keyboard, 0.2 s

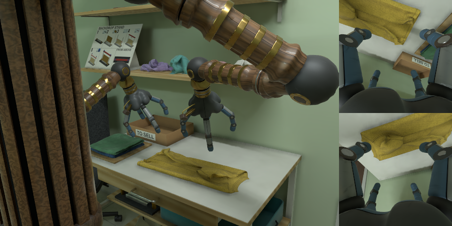R 141 392 1087, 17 92 36, 6 -37 93, 167, tips 0 -94 179, 93 0 179, 0 92 179, -92 0 179. L -110 415 1289, 36 90 24, -83 43 -36, 167, tips 0 94 179, 94 0 179, 0 -93 179, -92 0 179. Base. Camera 617, -1 28 96, 100 4 0

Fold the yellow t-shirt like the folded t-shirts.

R> a3 f4 w7 k1 q3 l1 x7 thumb 0 2 0 index -2 0 0 middle 0 -3 0 ring 3 0 0 L> a2 f5 s4 j1 x6 thumb 0 -3 0 index -2 0 0 middle 0 3 0 ring 3 0 0
